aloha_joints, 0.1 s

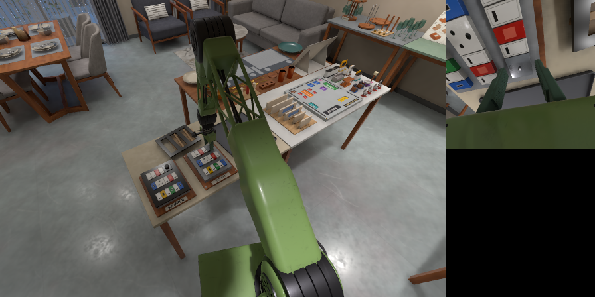R joints -8 62 103 1 15 74, 846 115 57, 0 0 -100, 92 39 0, 53. Torso joints 868. Head -11 49. Camera 18 181 987, 65 -12 -75, -18 -98 0
[-0.144, 1.082, 1.800, 0.014, 0.259, 1.300, 0.51, 0.868, -0.184, 0.854]

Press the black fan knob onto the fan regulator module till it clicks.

[-0.116, 1.062, 1.765, 0.013, 0.316, 1.273, 0.42, 0.868, -0.185, 0.854]
